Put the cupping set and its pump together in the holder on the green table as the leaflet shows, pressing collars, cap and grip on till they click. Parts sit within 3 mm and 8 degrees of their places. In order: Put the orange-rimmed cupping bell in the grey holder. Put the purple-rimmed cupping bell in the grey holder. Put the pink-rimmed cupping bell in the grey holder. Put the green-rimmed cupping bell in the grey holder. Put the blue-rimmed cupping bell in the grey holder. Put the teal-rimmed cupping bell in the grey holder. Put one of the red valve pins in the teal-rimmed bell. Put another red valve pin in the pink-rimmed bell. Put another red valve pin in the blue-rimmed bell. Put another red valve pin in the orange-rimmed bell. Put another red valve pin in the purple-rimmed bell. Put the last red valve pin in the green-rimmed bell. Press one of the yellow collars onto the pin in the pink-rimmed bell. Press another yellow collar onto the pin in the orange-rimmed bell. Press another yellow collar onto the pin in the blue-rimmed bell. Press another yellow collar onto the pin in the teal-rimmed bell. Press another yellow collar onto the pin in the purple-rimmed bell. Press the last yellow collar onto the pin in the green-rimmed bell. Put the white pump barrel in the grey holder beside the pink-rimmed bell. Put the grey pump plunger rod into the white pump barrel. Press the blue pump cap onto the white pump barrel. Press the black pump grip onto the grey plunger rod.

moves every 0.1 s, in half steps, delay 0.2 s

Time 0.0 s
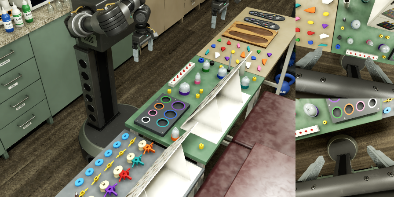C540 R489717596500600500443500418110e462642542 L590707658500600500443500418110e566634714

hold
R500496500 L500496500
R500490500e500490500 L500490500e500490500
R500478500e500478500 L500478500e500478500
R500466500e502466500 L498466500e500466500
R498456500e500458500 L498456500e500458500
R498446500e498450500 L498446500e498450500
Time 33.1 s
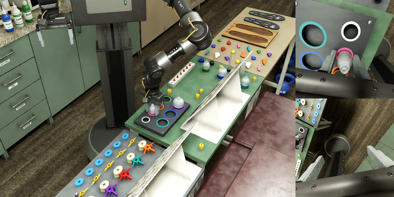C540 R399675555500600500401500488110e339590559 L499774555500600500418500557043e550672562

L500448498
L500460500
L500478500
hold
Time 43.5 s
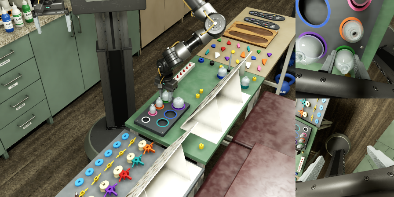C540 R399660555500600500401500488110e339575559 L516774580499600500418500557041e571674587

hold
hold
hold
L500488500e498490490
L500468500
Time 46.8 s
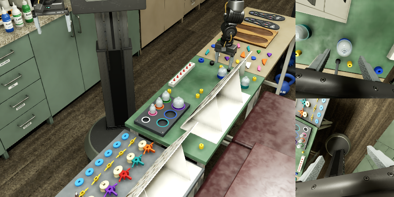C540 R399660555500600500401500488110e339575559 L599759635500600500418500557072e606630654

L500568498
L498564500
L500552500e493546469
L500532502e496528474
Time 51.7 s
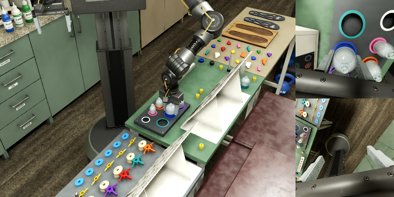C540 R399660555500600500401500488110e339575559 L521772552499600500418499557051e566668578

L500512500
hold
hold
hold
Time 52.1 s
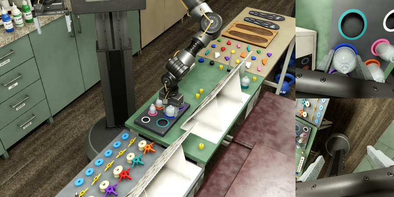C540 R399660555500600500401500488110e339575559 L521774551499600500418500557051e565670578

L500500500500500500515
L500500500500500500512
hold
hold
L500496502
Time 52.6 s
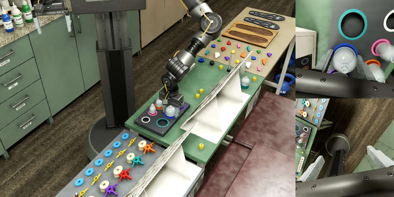C540 R399660555500600500401500488110e339575559 L521775551499600500418500557065e564670578

L500476502e507482493
L500454500
L503430504
L510420511500500500504
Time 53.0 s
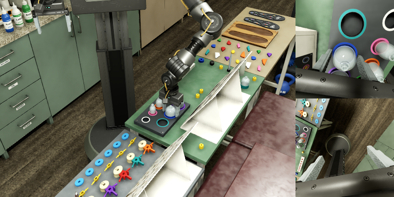C540 R399660555500600500401500488110e339575559 L521772552499600500418500557063e565670578

L531418530
L553426550498500500500
L572444572
L582462582498500502500
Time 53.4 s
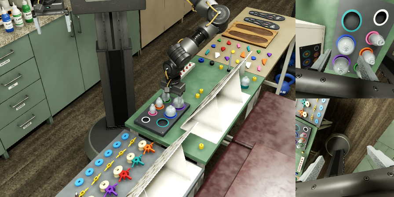C540 R399661555500600500401500488110e339575559 L524758555499600499418500557067e571661578

L587480588498500502500e584466596
L587492590498500502500e579466605
L585498590498500502500
L585500588498500502500
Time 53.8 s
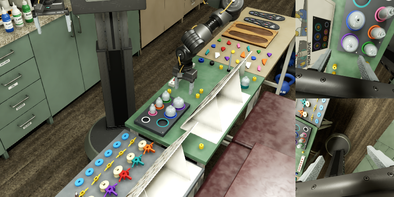C540 R400660555500600500401500488110e339575559 L539751570498600498418500557067e587655593

L587500588496500503500
L587500588
L587500590496500503500
L587500590
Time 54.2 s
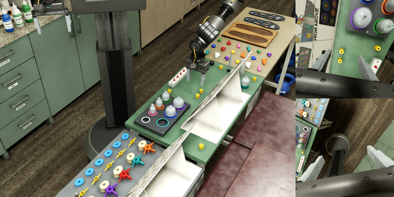C540 R399660555500600500401500488110e339575559 L555751586497600496418500557067e600648615

L585498588496500503500
L584498586
L586498586496500503500
L588500585
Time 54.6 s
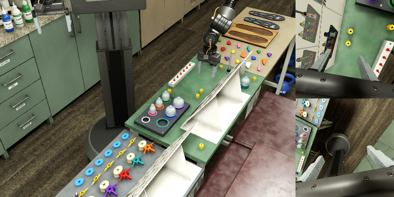C540 R399660555500600500401500488110e339575559 L572751603496600494418500557067e606639637

L594500580496500503500
L600500567
L610498545496500503500
L617498520496498503500
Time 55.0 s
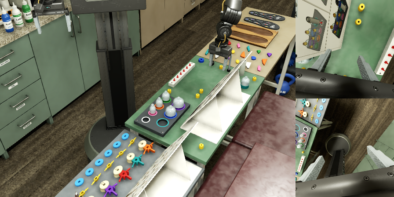C540 R399660555500600500401500488110e339575559 L591751619494600492418500557067e606627654

L616500490496498503500
L614502468496500503500
L602510452
L591522447498500500500
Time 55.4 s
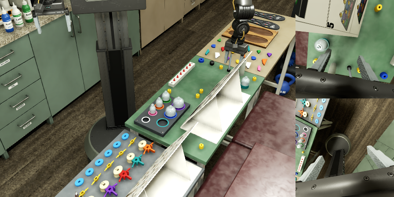C540 R399660555500600500401500488110e339575559 L610751620493599490418500557067e606626656

L561538460
L535546476
L513536492
L504516497
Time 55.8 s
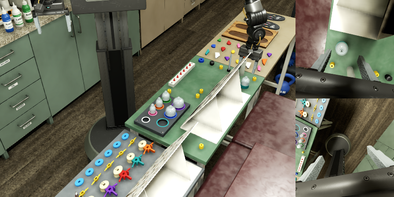C540 R400660555500600500401500488110e339575559 L626755612492599489418499557067e607633648

hold
hold
hold
L500520500500500500489
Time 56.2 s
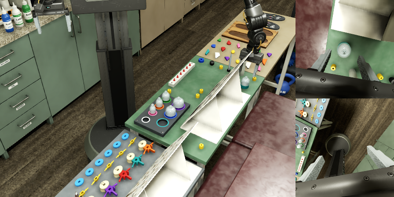C540 R399660555500600500401500488110e339575559 L626759611492599489418500557067e606637645

L500542500e496528472
L500562500
L502564498
L500562502
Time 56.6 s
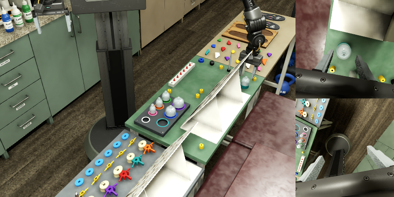C540 R399660555500600500401500488110e339575559 L626764612492599489418500557056e606640643

L498552500
L500534500
L500518500
hold
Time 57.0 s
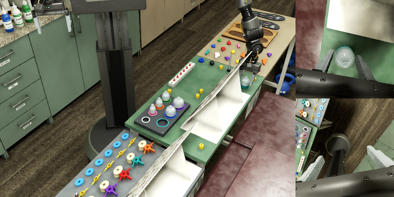C540 R399660555500600500401500488110e339575559 L627775611492599489418499557056e604649636

hold
hold
L500500500498500500479
hold
L500500500500500500500
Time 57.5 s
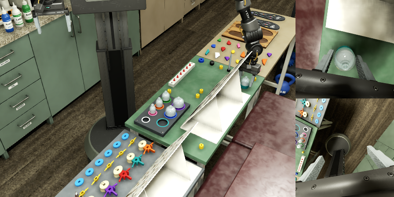C540 R399660555500600500401500488110e339575559 L627776611492599489418500557056e603652636

hold
L500484500
L498456500
L494422501
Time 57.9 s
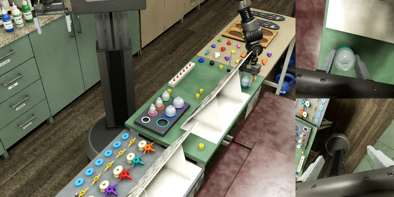C540 R399660555500600500401500488110e339575559 L627776611492599488418500557047e603652636

L485396504
L469384511
L450386518
L429404523
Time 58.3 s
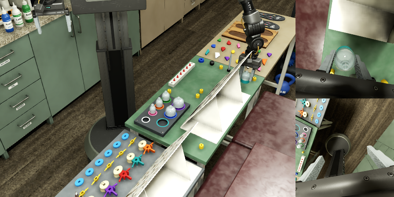C540 R400660555500600500401500488110e340575559 L625761612493599488418500557047e606636646

L407426529
L391454527
L380478521
L378494497
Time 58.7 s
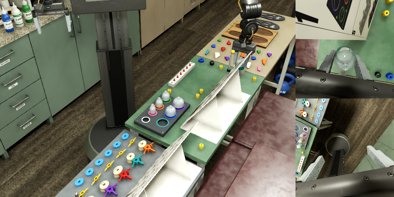C540 R399660555500600500401500488110e340575559 L611744616493599488418501557047e606623659

L382500468
L391500440
L399500423
L405500414
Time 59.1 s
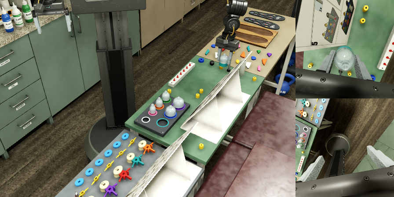C540 R399660555500600500401500488110e339575559 L592743616492599488418500557047e606623659

L409500409
L410500407e496556397
L408500405
L410498405
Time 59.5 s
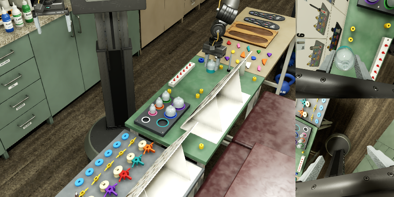C540 R399660555500600500401500488110e339575559 L573743601492599488418500557047e607632647

L410500407
L411500409
L411500409
L411500409
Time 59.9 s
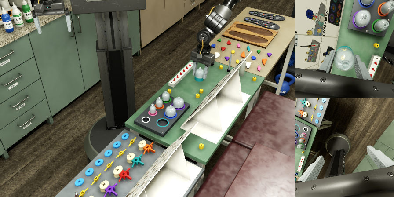C540 R399660555500600500401500488110e340575559 L556743584492599489418500557047e604642625

L411500409
L413502410e433524385
L413506410e428520392
L418516416e424522403
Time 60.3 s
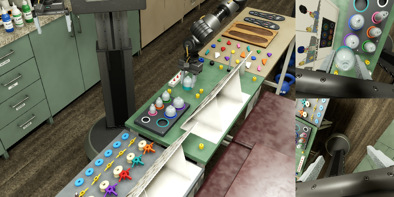C540 R399660555500600500401500488110e340575559 L540743567491599489418499557047e594650602

L420524417
L425536425
L433546432
L442560442
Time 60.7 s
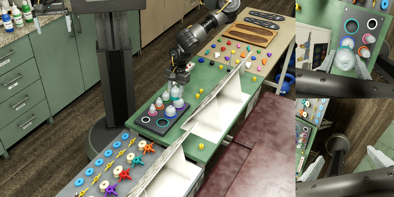C540 R399660555500600500401500488110e340575559 L522746548492599489418499557047e576655580

L456572454
L471576470
L485574484
L495556495
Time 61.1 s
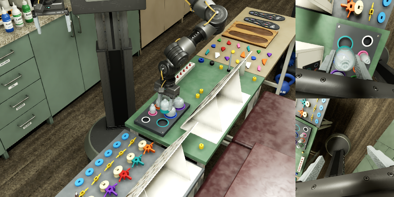C540 R399660555500600500401500488110e339575559 L512756539492599489418499557047e566662574

L500530500
hold
hold
hold
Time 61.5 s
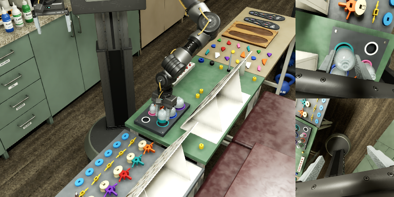C540 R399660555500600500401500488110e339575559 L510767537492599489418499557047e561668574

L502512500e495500497
L502526498
L502530498
L500524500
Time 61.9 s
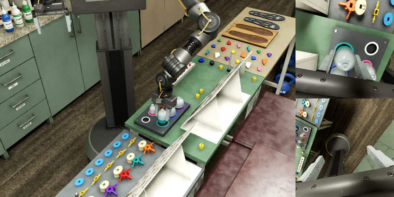C540 R399660555500600500401500488110e339575559 L510767537492599489418500557047e561668574

L500518502
L500516502
L500512500
hold
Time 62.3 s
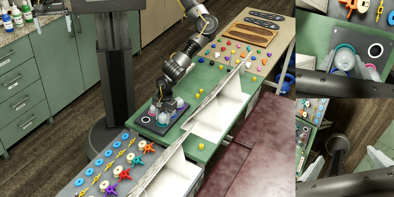C540 R399660555500600500401500488110e339575559 L510773536492599489418499557047e559671574

hold
hold
L500500500500500500515
L500500500500500500511
hold
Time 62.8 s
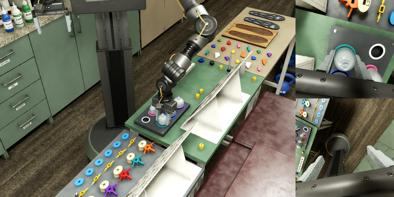C540 R399660555500600500401500488110e339575559 L510774536492599489418500557047e558671575

hold
hold
hold
L500488500
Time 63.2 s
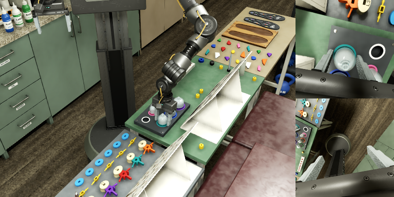C540 R399660555500600500401500488110e339575559 L510774536492599489418500557058e558671575

L500468500
L501444504
L502428510
L507426531502500498460
L516434560504500497460e545462513
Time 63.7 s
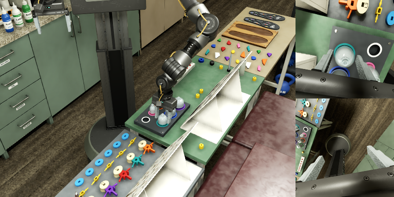C540 R399660555500600500401500488110e339575559 L510769537492599488418500557058e561669574

L521452592504500497460e551472526
L523470610504500497469
L525488618506500497500
L525498620506500497500
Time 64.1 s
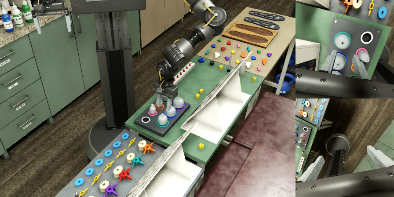C540 R399660555500600500401500488110e339575559 L513756546493599489418500557034e569662577

L525500618506500497500
L525502620506500497500
L525500618506500497500e533504543
L525502618506500497500
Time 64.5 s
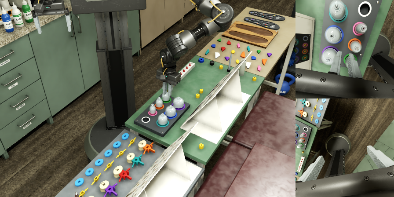C540 R399660555500600500401500488110e339575559 L517755568495600492418500557017e577663586

L527500617506500497500
L527502619506500497500
L525504618506502497500
L522510614506502497500
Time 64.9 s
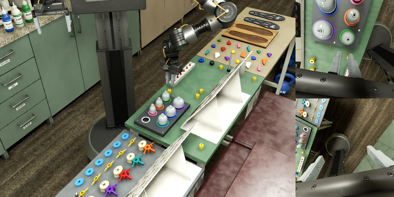C540 R399660555500600500401500488110e339575559 L522755590497600495418500557017e583665595

L520522602506500497500
L518538590
L515550569504500497500
L511556543
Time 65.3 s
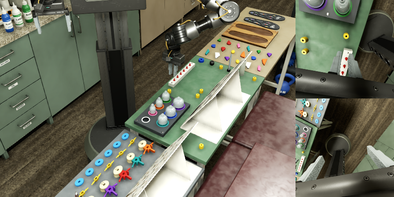C540 R399660555500600500401500488110e339575559 L527757611498600499418500557017e589668607

L504546515
L503526504
hold
hold
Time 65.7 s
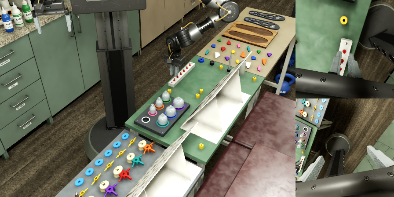C540 R400660555500600500401500488110e339575559 L529766621500600500418500557017e591672619

hold
L498514500500500500497
L498526500
L498534500
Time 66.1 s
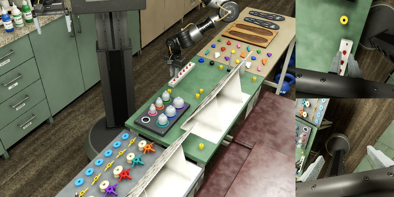C540 R399660555500600500401500488110e339575559 L529767621500600500418500557017e591672620

L500530500
L500522500
L500514500
hold
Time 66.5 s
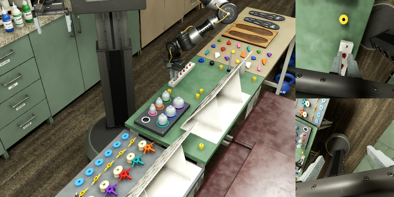C540 R399660555500600500401500488110e339575559 L529773621500600500418500557014e590675621

hold
hold
L500500500500500500486
hold
hold
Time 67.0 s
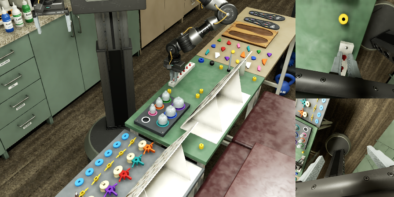C540 R399660555500600500401500488110e339575559 L529774621500600500418500557014e590675622

hold
L500496500e501496494
L500478500e507488491
L497454494e507482481
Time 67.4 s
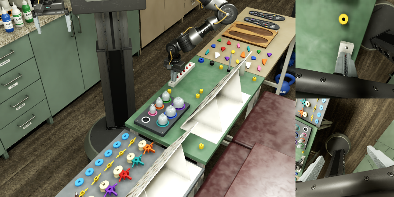C540 R399660555500600500401500488110e339575559 L529774621500600500418500557003e590675622

L492432477e503478457
L489422453500500500500e488476423
L486434423e473476395
L482450400
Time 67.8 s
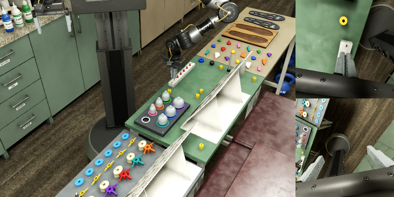C540 R400660555500600500401500488110e339575559 L528767620499600500418500557003e590672619

L478468386
L475478382
L473484383
L475486382
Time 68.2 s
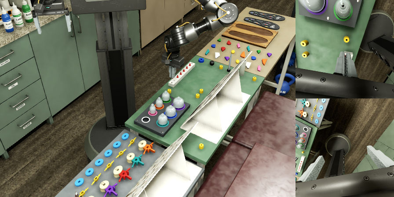C540 R399661555500600500401500488110e340575559 L525757603499600500418499557003e585668600

L476486384
L476486384e459472436
L474484385e454456426
L473484381e450458429
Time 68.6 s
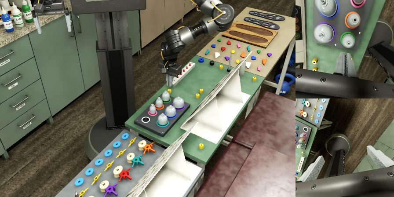C540 R399660555500600500401500488110e339575559 L520754581499600500418499557003e578664587

L473484383e450468439
L473486383e447478448
L474486387
L477488390
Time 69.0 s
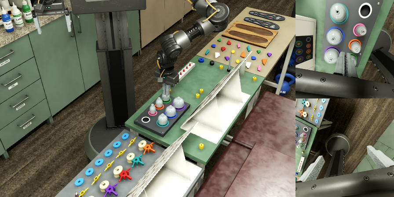C540 R399661555500600500401500488110e340575559 L515751559500600500418499557003e569657574

L482504414
L487516441
L494518473
hold
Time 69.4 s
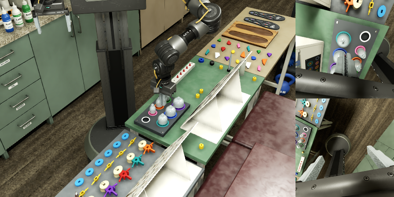C540 R399660555500600500401500488110e340575559 L511750539499600500418499557003e558655566

hold
L500500502
L500500500
L500510498
